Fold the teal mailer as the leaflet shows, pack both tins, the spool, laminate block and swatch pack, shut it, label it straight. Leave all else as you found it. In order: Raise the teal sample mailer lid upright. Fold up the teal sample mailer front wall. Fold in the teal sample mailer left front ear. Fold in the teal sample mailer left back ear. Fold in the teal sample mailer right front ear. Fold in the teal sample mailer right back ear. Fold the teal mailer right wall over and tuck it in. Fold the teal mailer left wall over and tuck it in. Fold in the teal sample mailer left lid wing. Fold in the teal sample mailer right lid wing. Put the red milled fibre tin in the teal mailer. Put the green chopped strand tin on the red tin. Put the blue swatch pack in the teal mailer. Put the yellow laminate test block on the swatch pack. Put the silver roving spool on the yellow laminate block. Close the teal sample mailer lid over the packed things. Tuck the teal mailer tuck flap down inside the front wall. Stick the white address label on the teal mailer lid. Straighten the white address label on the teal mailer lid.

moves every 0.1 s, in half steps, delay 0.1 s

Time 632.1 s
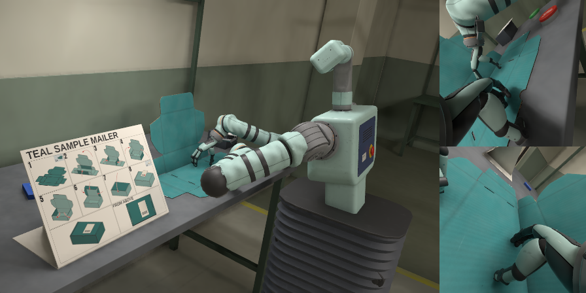C519 R504662667499600500411499454060t512502604i517575606m503575605e595634687 L529666626497600506537507407030t513490591i513432592m505463562e513622532

Rt501502500i500500499 L489502507
Rt501503500i500499499 L490502505t499500500
Rt501504500 L493502505503500500500
L495502503504500501500
R503520503498500499500t500503501 L495502503
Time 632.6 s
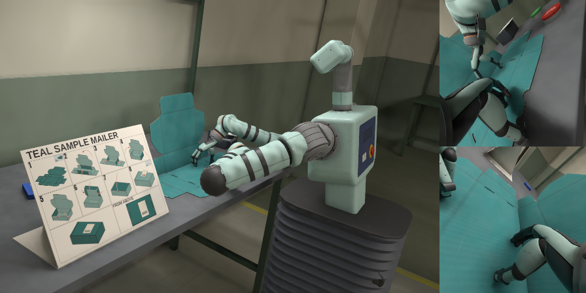C519 R504663667499600500411499454060t512502604i517575605m503574605e595634687 L527666627497600507537508408030t514491591i513432592m505463562e513622532

Ri500500501 Lt498499500
hold
Rt501502500
L496502502506500502500t497498500
Rt501503500 L493500502513500506500
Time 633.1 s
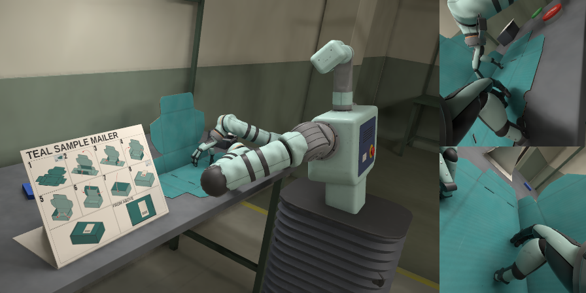C519 R504662667499600500411499454059t512502604i517574606m503574605e595634687 L527666627496600509537510408031t514491591i513432592m505463562e513622531

L493498502523500509500t496498499
Rt501502500 L493496502531500513500t496497499
L493494502535500514500t495497499
L495492503537500515500t495496499
Ri501500500 L496492502534500516500
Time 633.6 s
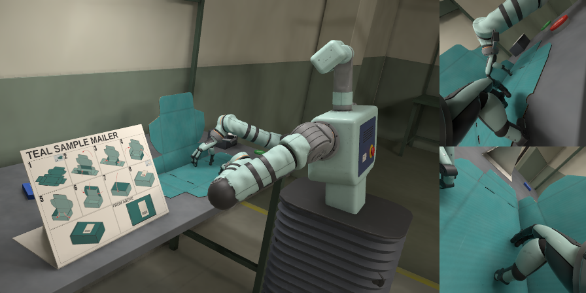C519 R504662667499600500411499454059t512503604i517575606m503575605e595634687 L526663627486593535535538414032t513492591i513432592m505463562e521629521

L496492502532502514500
Rt500501501 L495494503527502512500
Lt496495498
hold
Lt496495498
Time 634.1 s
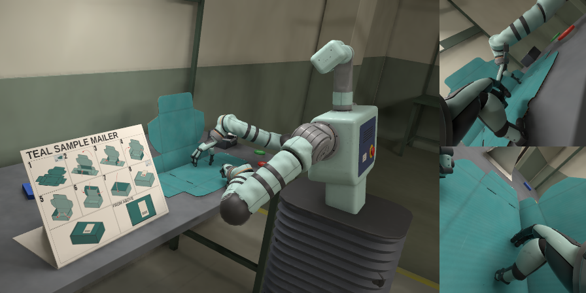C519 R504662667499600500411499455059t511504604i517576606m502575605e594634687 L526662627480585549532553422031t513491591i513432592m505463562e528634515

hold
L493496505510502503500
L492488501519506508500
L492482501522506511500t497496498
Rt502500500 L493480502519504508500t498496498
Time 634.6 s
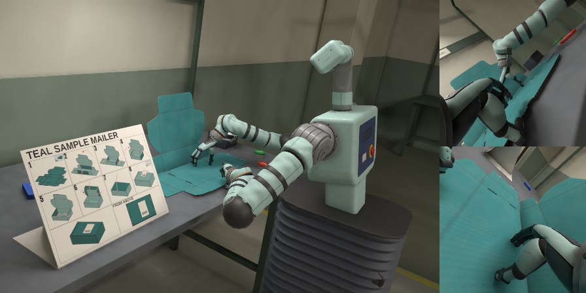C519 R504662667499600500411500455059t511504604i517576606m502575605e594634687 L525660627478578558528562427029t512489591i513432592m505463562e533635511

L493478505513502506500e508504494
L491474508t498498499
L489470509500500500500t501502501
L487466512496500499500t502504501
L484466515493500496500
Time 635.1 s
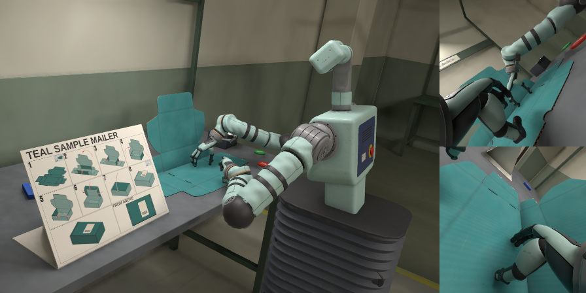C519 R504662667499600500411499454059t511504604i517576606m503575605e594634687 L523652629477576561526566429028t511488590i513432592m505463562e529632512

L480470517493500496500
L476474519494500498500t501501500
L472480521496500499500
L471488522
L468496523
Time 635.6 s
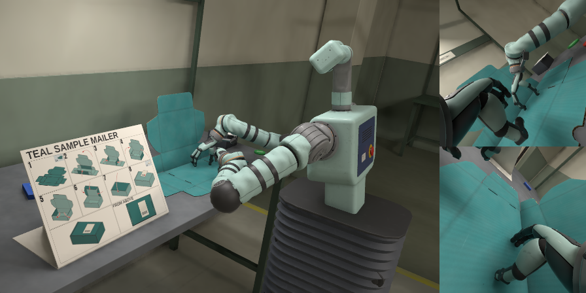C519 R504662667499600500411499454059t511504604i517576606m503575605e594634687 L516647634479579558527561426030t513490591i513432592m505463562e520625518

L466502524
L465506526
L465510526
L466512524
L471514522
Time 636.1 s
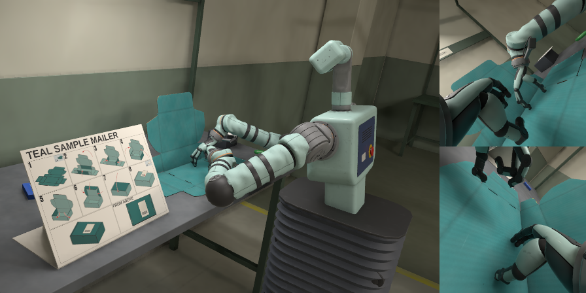C519 R504662667499600500411499454059t511504604i517576606m503575605e594634687 L506649640479579558527562426030t513490591i513432592m505463562e517625524

L476516519e493502520
L494508508496500499500e491490511
L520490488490500497500e485470496
L539484476484500494500e482458490
L546494471475500492500e482460493
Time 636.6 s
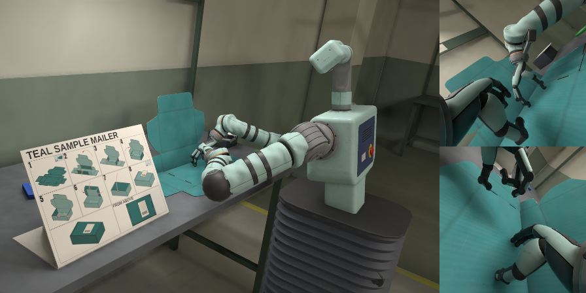C519 R504662667499600500411499454059t511504604i517576605m503575605e595634687 L507650640481583552529556422030t513490591i513432592m505463562e514620525

L538500477480500493500e486470498
L519500490490500497500e492484501
hold
hold
hold
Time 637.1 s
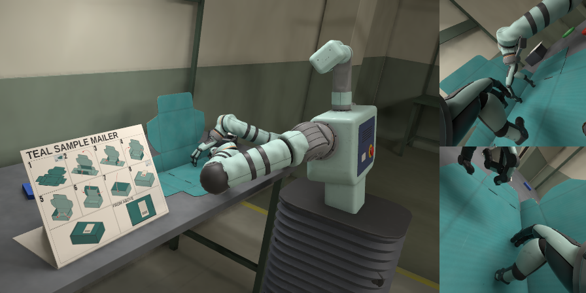C519 R504662667499600500411499454059t511504604i517576605m503575605e595634687 L512650636483588544530547417030t513490591i513432592m505463562e512616525

R506524502 L527510486488502495500
R506528502500500497500 L553520472477504491500
L558524468472504490500
L553526472472502490500
L542530478471502491500
